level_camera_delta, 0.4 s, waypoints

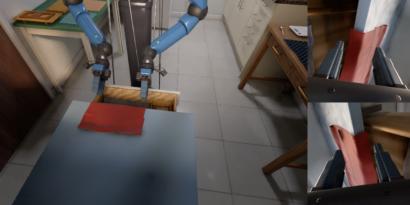R -257 584 561, -9 50 -86, 6 87 49, 50. L -31 585 536, -9 50 -86, -5 -87 -49, 50. Base. Camera 727, 2 76 65, 100 -3 0

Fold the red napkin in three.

R501514506500500500500 L500514505500500500500 B500500500
